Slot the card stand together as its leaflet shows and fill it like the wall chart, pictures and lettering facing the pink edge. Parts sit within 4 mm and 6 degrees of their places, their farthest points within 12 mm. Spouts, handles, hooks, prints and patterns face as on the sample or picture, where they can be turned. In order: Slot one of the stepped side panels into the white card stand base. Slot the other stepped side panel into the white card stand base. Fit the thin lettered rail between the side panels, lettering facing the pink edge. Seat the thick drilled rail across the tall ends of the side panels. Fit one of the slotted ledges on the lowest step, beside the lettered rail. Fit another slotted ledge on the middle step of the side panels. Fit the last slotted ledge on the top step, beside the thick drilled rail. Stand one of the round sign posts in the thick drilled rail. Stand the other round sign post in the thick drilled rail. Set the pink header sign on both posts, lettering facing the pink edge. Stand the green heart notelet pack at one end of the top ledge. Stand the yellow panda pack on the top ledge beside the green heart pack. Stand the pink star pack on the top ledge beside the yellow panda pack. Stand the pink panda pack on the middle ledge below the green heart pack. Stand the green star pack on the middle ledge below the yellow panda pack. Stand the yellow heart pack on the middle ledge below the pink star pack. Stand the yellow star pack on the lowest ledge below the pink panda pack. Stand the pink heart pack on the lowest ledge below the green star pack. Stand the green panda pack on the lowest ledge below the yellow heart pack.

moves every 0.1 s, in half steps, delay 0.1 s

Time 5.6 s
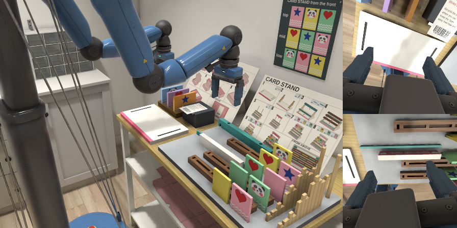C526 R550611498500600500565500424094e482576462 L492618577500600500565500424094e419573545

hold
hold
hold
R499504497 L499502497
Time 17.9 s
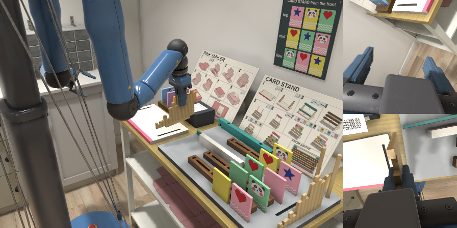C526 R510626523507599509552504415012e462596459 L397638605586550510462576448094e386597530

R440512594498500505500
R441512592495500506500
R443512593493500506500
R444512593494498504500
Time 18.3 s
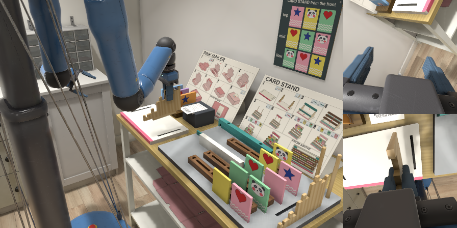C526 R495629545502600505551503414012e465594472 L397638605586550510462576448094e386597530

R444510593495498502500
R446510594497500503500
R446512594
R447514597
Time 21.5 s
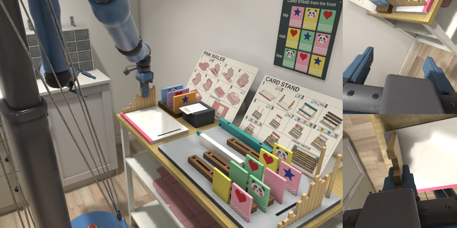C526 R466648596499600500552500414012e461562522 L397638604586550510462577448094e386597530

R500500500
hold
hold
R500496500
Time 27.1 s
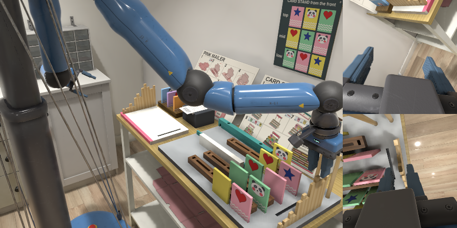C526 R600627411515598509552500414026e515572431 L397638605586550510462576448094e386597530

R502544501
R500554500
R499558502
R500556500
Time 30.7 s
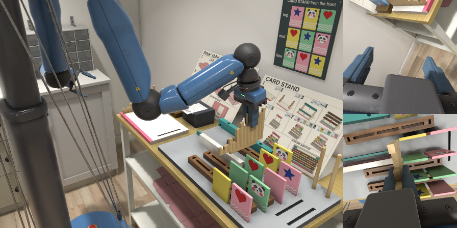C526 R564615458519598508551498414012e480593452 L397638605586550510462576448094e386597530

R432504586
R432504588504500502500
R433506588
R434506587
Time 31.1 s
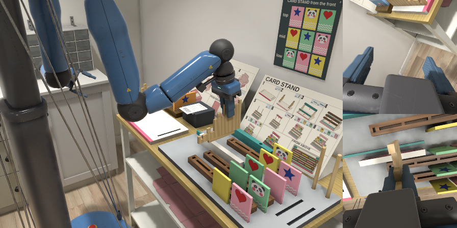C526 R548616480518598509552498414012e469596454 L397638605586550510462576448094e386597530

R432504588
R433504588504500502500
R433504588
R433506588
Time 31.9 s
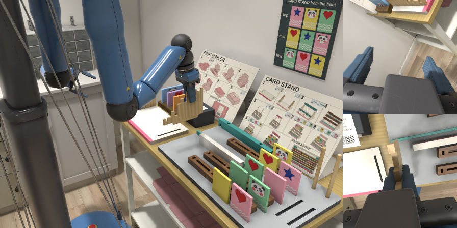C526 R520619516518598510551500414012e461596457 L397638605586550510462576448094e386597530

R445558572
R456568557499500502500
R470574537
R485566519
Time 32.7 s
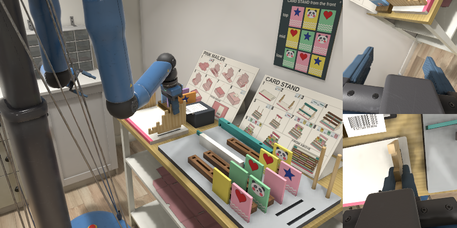C526 R504642536515598509552500414012e461596460 L397638605586550510462576448094e386597530

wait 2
R500500500
R498502499
R498504499
R498508499
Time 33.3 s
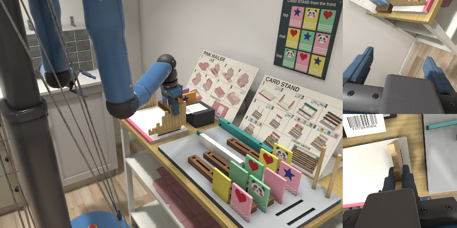C526 R504643536515598509552500415012e461596459 L397638605586550510462576448094e386597530

R500510500
R500508500
R500508500
R500510500
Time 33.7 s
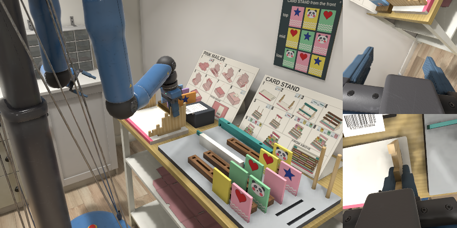C526 R503645536515598509552500414012e461596459 L397638605586550510462576448094e386597530

R500512500
R499514497
R499516497
R499518497
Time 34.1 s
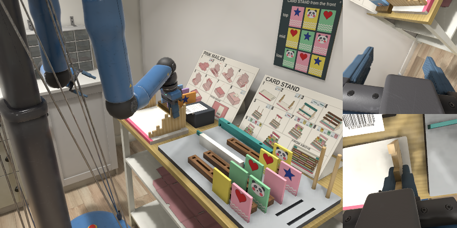C526 R503646536515598509552500415012e461596459 L397638605586550510462577448094e386597530

R499514497
hold
hold
R498506499
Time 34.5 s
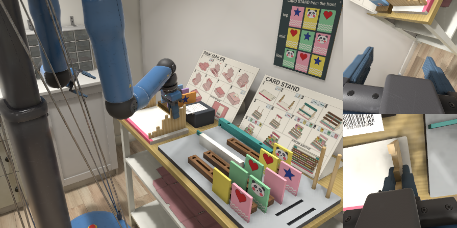C526 R503647536515598509552500415012e461596459 L397638605586550510462577448094e386597530

R500502500500500500511
hold
hold
R500500500
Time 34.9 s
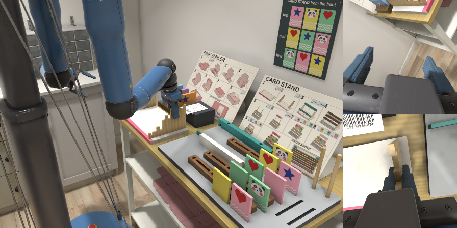C526 R503647536515598509552500415012e460596459 L397638605586550510462576448094e386597530

hold
R500500500
R500498500
R500484500
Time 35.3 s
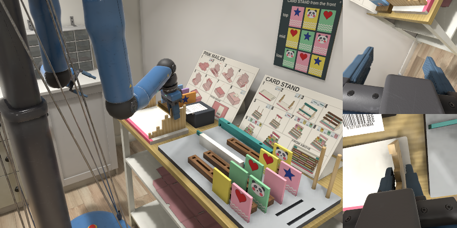C526 R504647536515598509552500415023e460596459 L397638605586550510462576448094e386597530

R500464500
R500440500
R500420500
R501418498
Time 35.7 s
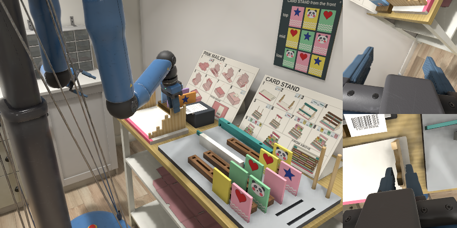C526 R503639536515598509552500415023e461596460 L397638605586550510462576448094e386597530

R507428494
R521454483497492501500
R533478471496482500500
R535494466493474501500
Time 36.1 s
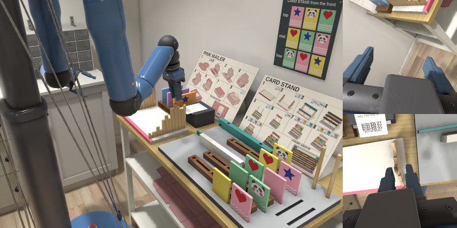C526 R507624533514599509556499417023e463596463 L397638605586550510462576448094e386597530

R535504467493468501497
R533508471494464499500
R530510472494464499500
R528512471493464501500
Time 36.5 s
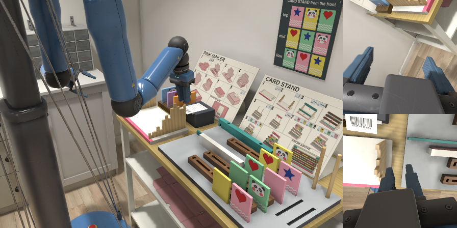C526 R514625526512599507575496434022e464596462 L397638605586550510462576448094e386597530

R530514472493464501496
R530514472494464499500
R530516472496464500497
R530516472496464500500
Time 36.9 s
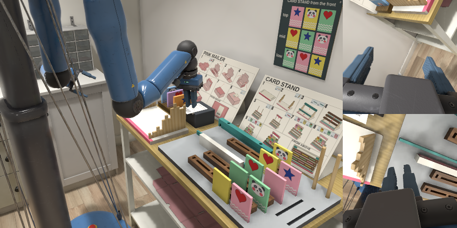C526 R521628520509599506590494458013e465596461 L397638605586550510462576448094e386597530

R530516472496464500500
R530516472495464502500
R530516472495464502500
R530518472496464500500
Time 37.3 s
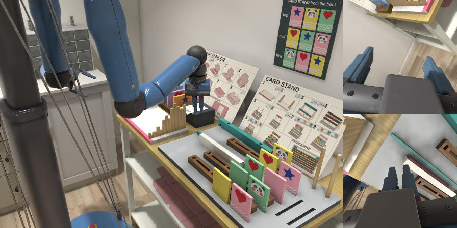C526 R528632514506600504599495485013e467596460 L397638605586550510462576448094e386597530

R530520472496464500500
R531520470495464502500
R531520470495464502500
R530520472497464501500
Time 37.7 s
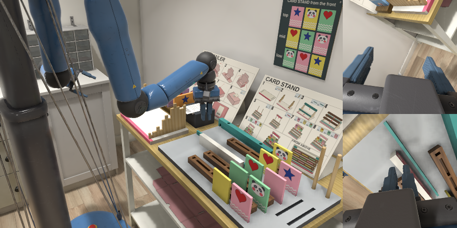C526 R535636507504600502599496513013e469595460 L397638605586550510462576448094e386597530

R530520472497464501500
R530522472497464503500
R531526470497466503500
R534534469497472501500
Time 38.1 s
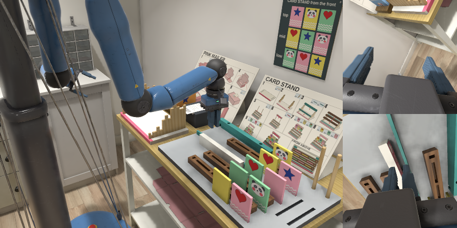C526 R542641501501600501592499540013e472595460 L397638605586550510462576448094e386597530

R534540469497478501500
R523538478500488500500
R514528489
R504514495
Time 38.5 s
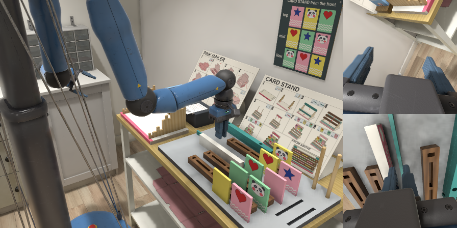C526 R548650495500600501586500552013e476594460 L397638605586550510462576448094e386597530

R501504498
hold
hold
R500500500
R500504500
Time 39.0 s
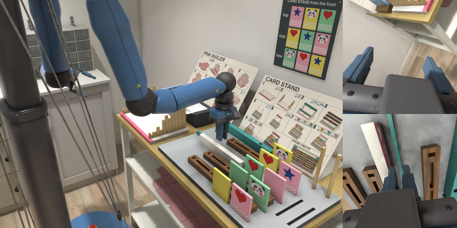C526 R548651495501600501586499552013e476594460 L397638605586550510462576448094e386597530

R500508500
R500510500
R500510500
R500510500
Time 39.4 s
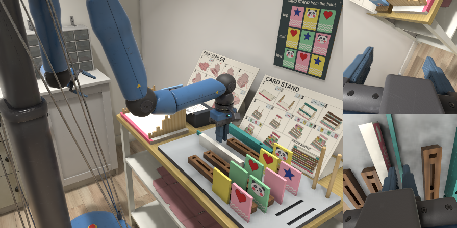C526 R548652495501600501586499552013e476594460 L397638605586550510462576448094e386597530

R500510500
R500508500
R500508500
R500510500
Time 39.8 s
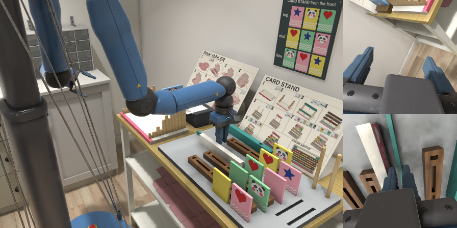C526 R548655495501600501586499552013e476594460 L397638605586550510462576448094e386597530

R500510500
R500510500
R500510500
R500508500
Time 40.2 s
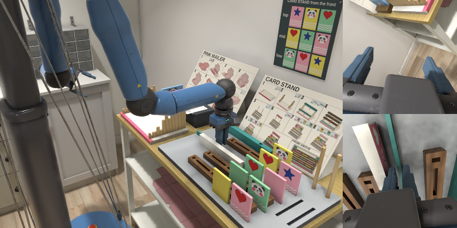C526 R548657495501600501586499552013e476594460 L397638605586550510462576448094e386597530

R500508500
R500510500
R500510500
R500510500
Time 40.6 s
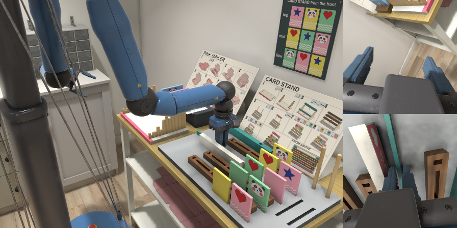C526 R548660495501600501586499552013e476594460 L397638605586550510462576448094e386597530

R498510499
R498508499
R498508499
R500510500
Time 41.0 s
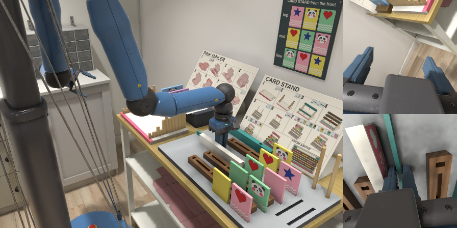C526 R548662495501600501586499552013e476594460 L397638605586550510462576448094e386597530

R500510500
hold
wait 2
R498500499500500500487
hold
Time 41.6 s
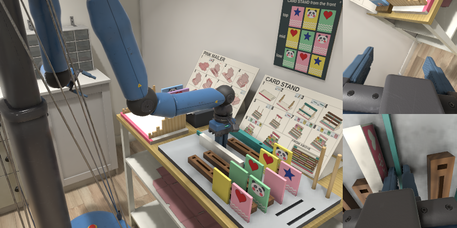C526 R548663495501600501586499552013e477594460 L397638605586550510462576448094e386597530

hold
hold
R500492500
R502482501
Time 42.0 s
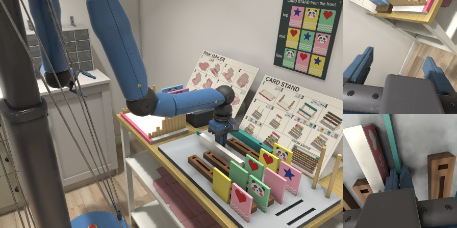C526 R548663495500600500586499552007e476594460 L397638605586550510462576448094e386597530

R500466500
R500450500
R494430499
R483412499500504500500
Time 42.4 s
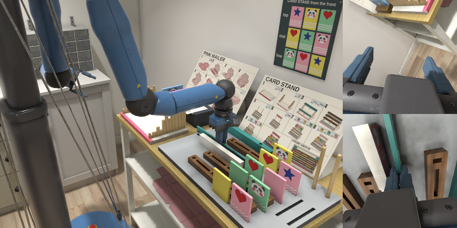C526 R548656495501600501586499552007e476594460 L397638605586550510462576448094e386597530

R470410499500510500500
R458424501501520498500
R453444501501530498500
R453462501503536499500
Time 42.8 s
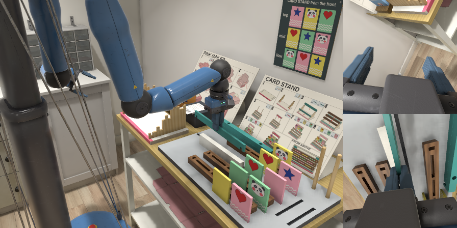C526 R542638495502600501590497544007e471595458 L397638605586550510462576448094e386597530

R455476502503536499500
R457486502502536501500
R457490502501538503500
R458492505502538501500
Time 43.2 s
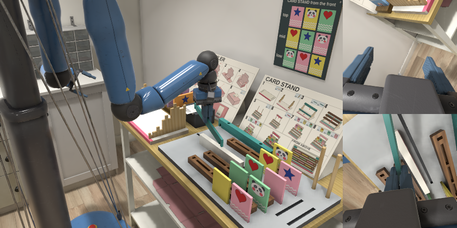C526 R533632495504600502598496521007e464596455 L397638605586550510462576448094e386597530

R457496507502536501500
R457500507502536501500
R457502507502538501500
R457502507501538503500
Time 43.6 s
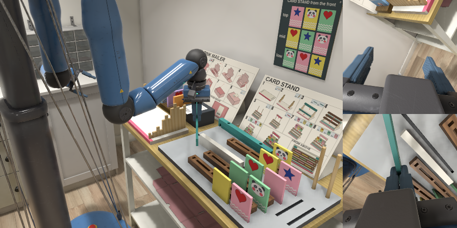C526 R523630497504600502599496489007e458597452 L397638605586550510462576448094e386597530

R458504510501536503500
R459506512502536501500
R459506512504538502500
R458506514503538503500
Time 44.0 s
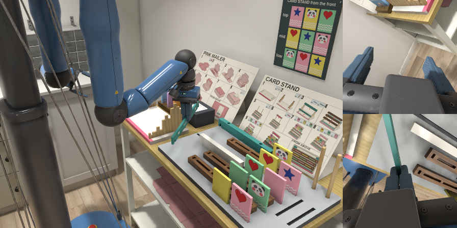C526 R513631499503600501592497461007e454597448 L397638605586550510462576448094e386597530

R460506515501536503500
R460508515501536503500
R461508518501538503500
R461506518499538502500
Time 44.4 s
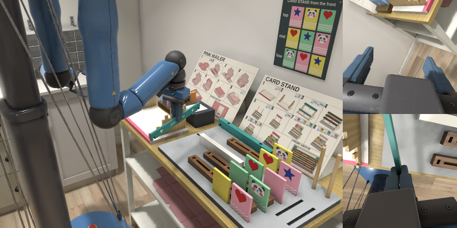C526 R505633502503600502579499439007e451596444 L397638605586550510462576448094e386597530

R460506519498538504500
R462506520498538504500
R463506523499536502500
R465506524499536502500
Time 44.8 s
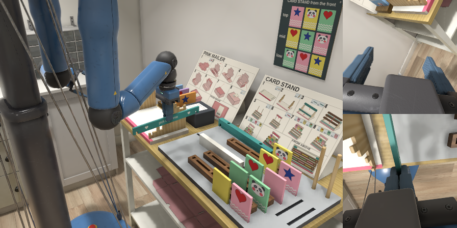C526 R495635507501600500555499416007e451596443 L397638605586550510462576448094e386597530

R465506524501538503500
R466506526502538501500
R466508526500536500500
R468508527499538502500
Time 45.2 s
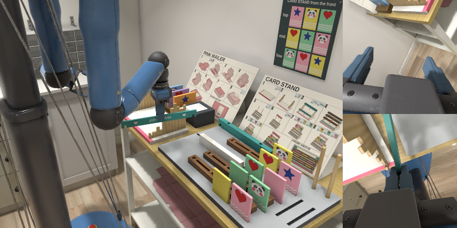C526 R488636511500600500532500405007e452596443 L397638605586550510462576448094e386597530

R469506530502538501500
R469506530502536501500
R471506531500538500500
R473506531500538500500
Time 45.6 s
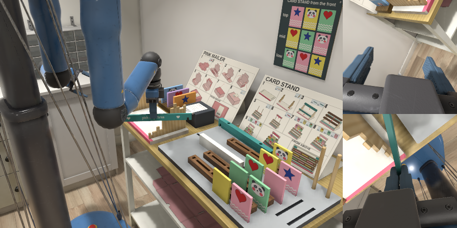C526 R481638518500600500504500400007e454597445 L397638605586550510462576448094e386597530

R472506533500536500500
R472506533502536501500
R474508534502538501500
R475508535500538500500
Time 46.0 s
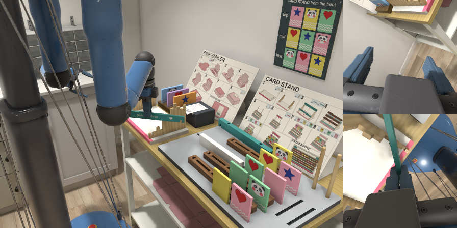C526 R474640526500600499472500404007e456597450 L397638605586550510462576448094e386597530

R475508535500538500500
R477508536502538501500
R477510536502536501500
R479510537500536500500
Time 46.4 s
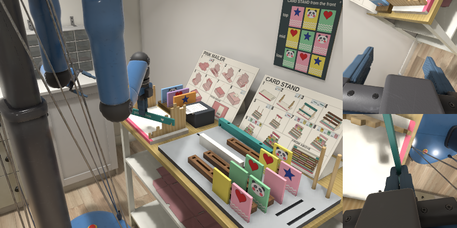C526 R468642534500600500445500417007e457597456 L397638605586550510462576448094e386597530

R479512537500538500500
R480514539500538500500
R481518542502534501500
R479524546502528501500
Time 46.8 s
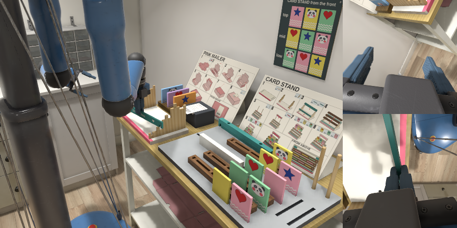C526 R464644541500600499426500433007e457596464 L397638605586550510462576448094e386597530

R482528540500518500500
R488528525500508500500
R494520513
R498508504
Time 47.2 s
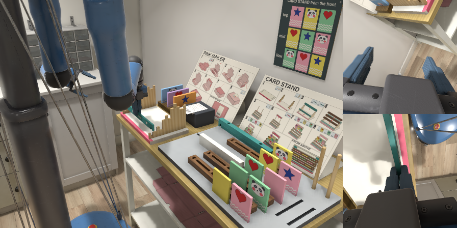C526 R460650550500600499415500448007e457594471 L397638605586550510462576448094e386597530

R500500500
hold
hold
R500500500
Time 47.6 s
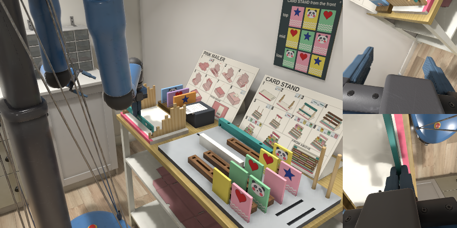C526 R460652551500600500415500448007e457594472 L397638605586550510462576448094e386597530

R498502499499502502500
hold
R501500498501500498500
hold
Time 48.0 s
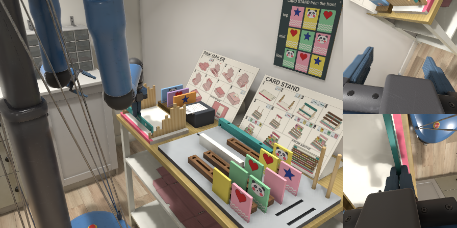C526 R460653551499600499414499449007e457594472 L397638605586550510462576448094e386597530

R500500500
hold
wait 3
R500502500
R500506500
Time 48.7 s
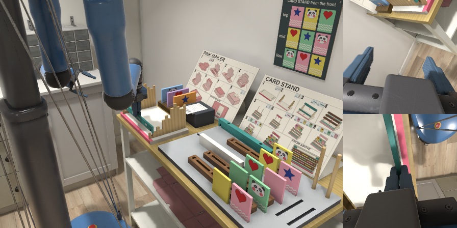C526 R460653551500600500414500449007e457594471 L397638605586550510462576448094e386597530

R500508500
R500508500
R500508500
R501510498
